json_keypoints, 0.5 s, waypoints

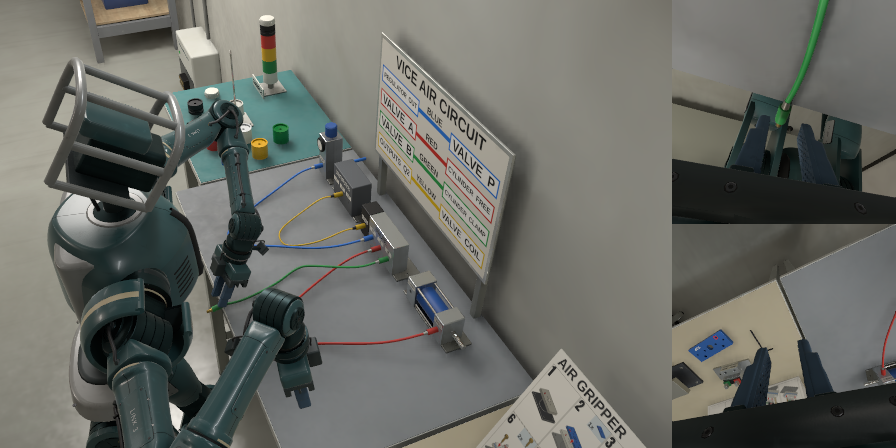R 305 -339 300, 15 0 -99, 0 100 0, 30. L 191 157 38, -38 -12 -92, 28 -96 1, 30. Base. Camera 195 -1023 1269, 18 74 -65, 98 -22 1
{"right": {"points": [286.9, -339.3, 418.7, 304.6, -364.0, 300.0, 304.5, -314.4, 300.0]}, "left": {"points": [236.3, 170.5, 148.0, 197.9, 132.4, 37.9, 183.8, 180.7, 37.6]}, "base": [0.0, 0.0, 0.000]}

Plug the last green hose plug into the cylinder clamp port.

{"right": {"points": [287.1, -338.7, 418.0, 305.4, -363.0, 299.3, 305.4, -313.3, 299.6]}, "left": {"points": [231.2, 169.5, 118.7, 193.1, 133.6, 7.9, 180.7, 182.4, 7.8]}, "base": [0.0, 0.1, 0.000]}
